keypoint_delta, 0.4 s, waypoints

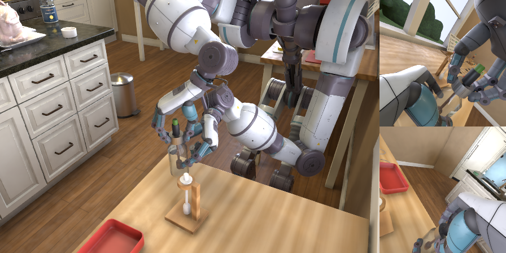R -45 493 711, 0 100 1, -100 0 -3, 32, tips 22 30 153, 30 83 154, 6 84 154. L -36 574 716, -79 46 -40, -47 -4 88, 32, tips 21 -21 153, 22 -92 154, 9 -56 79. Base. Camera 636, -1 54 84, 100 1 0

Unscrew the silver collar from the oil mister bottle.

R499500501472500525530500471t502526493i499483495m500492497 L500501499506500487492499514t504465491i505534490m500500500 B500500500
